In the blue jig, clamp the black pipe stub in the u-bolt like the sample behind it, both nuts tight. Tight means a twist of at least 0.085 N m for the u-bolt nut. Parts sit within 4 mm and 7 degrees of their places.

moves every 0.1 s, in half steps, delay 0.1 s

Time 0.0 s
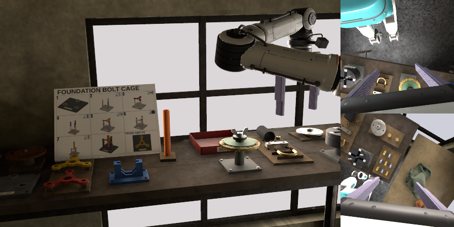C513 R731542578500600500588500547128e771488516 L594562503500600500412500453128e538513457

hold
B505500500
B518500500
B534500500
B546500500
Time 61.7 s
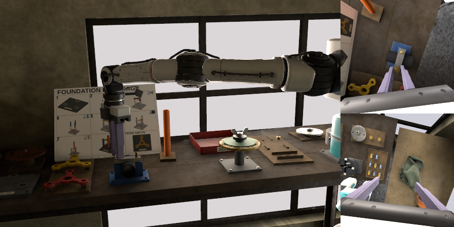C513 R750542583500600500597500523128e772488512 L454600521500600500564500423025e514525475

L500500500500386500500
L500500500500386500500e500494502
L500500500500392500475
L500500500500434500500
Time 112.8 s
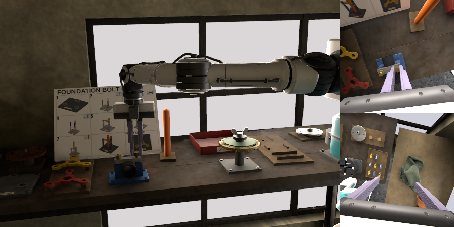C513 R750542583500600500597500523128e772487512 L469599523500600500600500505016e514527462

L500502500500598500500
L500502500500614500500
L500500500500616500500
L500500500498616500500
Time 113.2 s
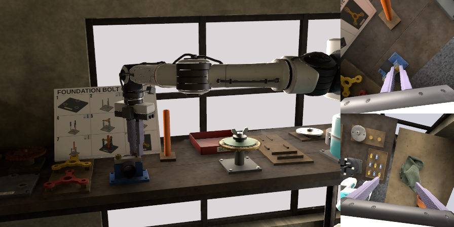C513 R750542583500600500597500523128e772487512 L469599523500600500580501440016e514528462

L500500500498616500500
L500500500500616500500
L500500500500616500500
L500500500500616500500
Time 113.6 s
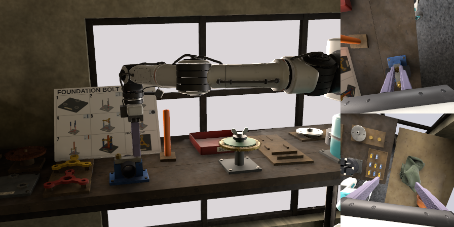C513 R750542583500600500597500523128e772487512 L469599523500600500516500401016e514528462

L500500500500616500500e503494504
L500500500500616500500
L500500500500616500500
L498500500500616502500
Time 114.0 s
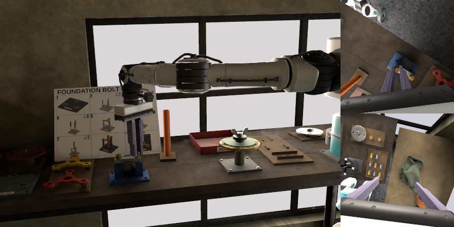C513 R750542583500600500597500523128e772487512 L469599523500600500434501425016e514527462

L498500500500616502500
L498500500500616500500
L498500500500616500500
L500502502500616502500
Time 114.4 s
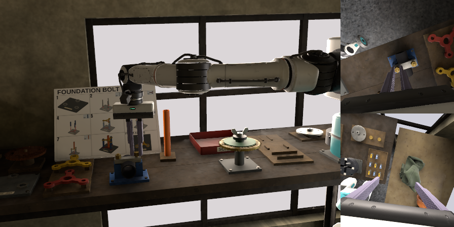C513 R750542583500600500597500523128e772487512 L469599523501600500401501514016e514528463

L500502502500616502500
L498502500500616502500
L498502500502616500500
Re498500500 L498502500502616500500e500494498
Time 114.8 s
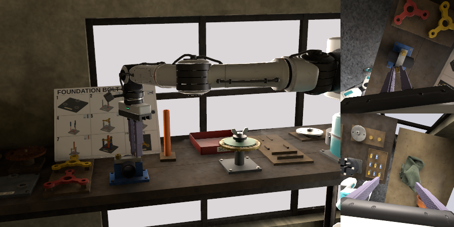C513 R750542583500600500597500523128e772487512 L469599523500600499448501585016e514528463

L498502500500616500500
L498502500500618500500
L500502500502608500510
L500502500502568500509
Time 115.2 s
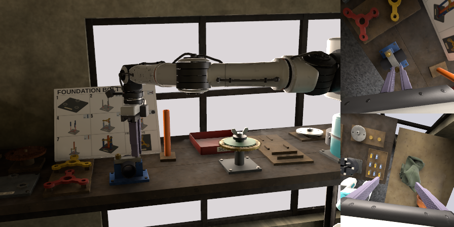C513 R750542583500600500597500523128e772487512 L469599523500600500531500595016e514527463

hold
hold
L500500500500492500500
L500498500500452500500
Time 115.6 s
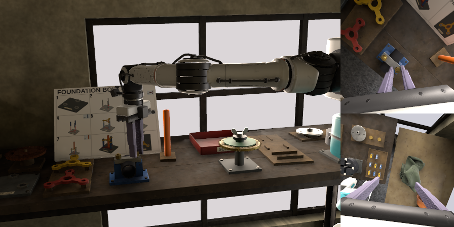C513 R750542583500600500597500523128e772487512 L469600523500600500549500587025e514528463

L500500500500408500500
L500500500500388500500
L500500500500386500500
L500500500500386500500
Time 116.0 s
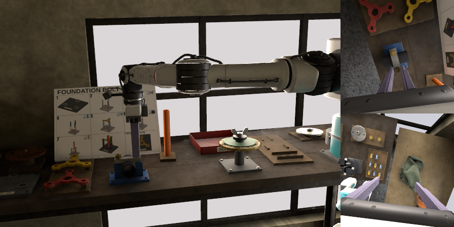C513 R750542583500600500597500523128e772487512 L469600523500600500483500599025e514528463

L500500500500384500500
L500500500500384500500
L500500500500386500500
Re498500500 L500500500500386500500e500492502
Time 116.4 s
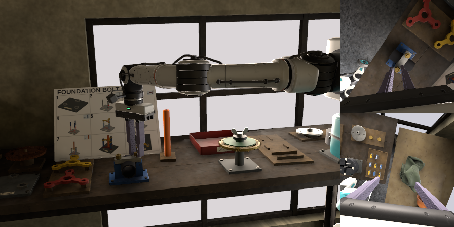C513 R750542583500600500597500523128e772487512 L469600523500600500414500551025e514528462

L500500500500386500500
L500498500500378500500
L502500498500382498500
L500500500500386500500
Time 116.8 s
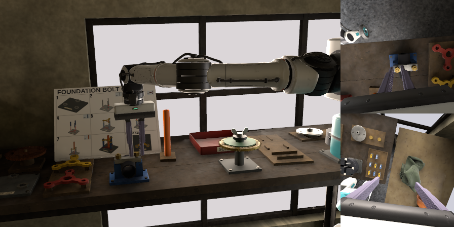C513 R750542583500600500597500523128e772487512 L469600523500600500406500466025e514527462

L500500500500386500500
L500502500500384500500
L500500500500384500500
L500500500500386500500
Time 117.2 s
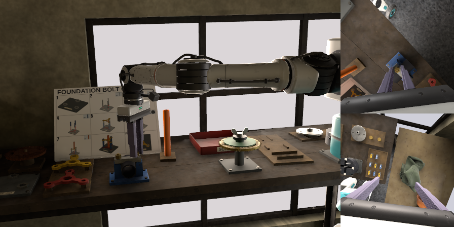C513 R750542583500600500597500523128e772487512 L469600523500600500455500411025e514528462

L500500500500386500500
L500500500500384500500
L500500500502384500500
L500500500500386500500e500494500
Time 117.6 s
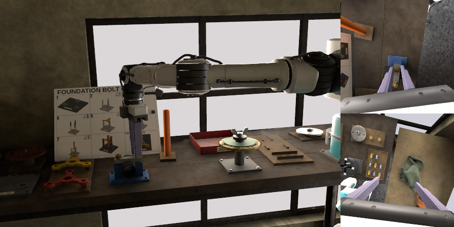C513 R750542583500600500597500523128e772487512 L469600523500600500550500413025e514528463

Re502506502 L500500500500386500500
L500500502500386500500e502498502
L500500500500394500475
L498498500500434500500
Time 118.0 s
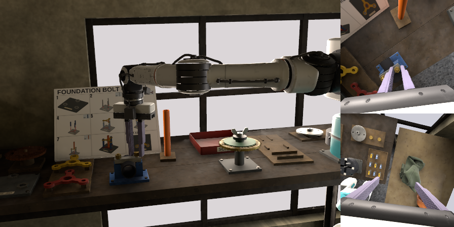C513 R750542583500600500597500523128e772488512 L469600523500600500596500471025e514528463

L500502498500476500500
L500500502
hold
hold
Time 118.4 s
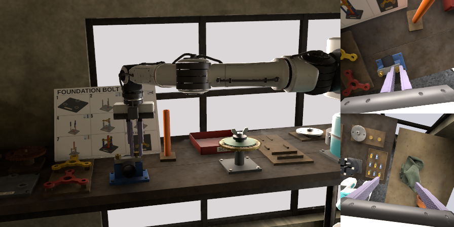C513 R750542583500600500597500523128e772487512 L469600523500600500600500501016e514527463

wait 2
L500500500500550500500
L500500500500598500500
L500500500502614500500
L500500500502614500500
